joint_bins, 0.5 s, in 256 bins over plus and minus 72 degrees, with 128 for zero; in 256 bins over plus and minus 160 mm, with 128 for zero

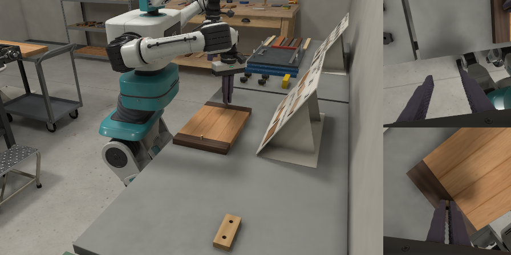R joints 103 3 -102 100 -79 77 -32, 351 58 57, 0 0 -100, -81 -59 0, 7. L joints 124 76 -92 143 -60 102 61, 245 269 178, 0 0 -100, -16 -99 0, 54. Torso joints 330. Base. Camera 526 -1180 602, -23 85 -48, 97 25 -2

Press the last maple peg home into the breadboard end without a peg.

126 127 126 128 126 126 129 0 128 128 128 128 128 128 128 108 128 128 128 128
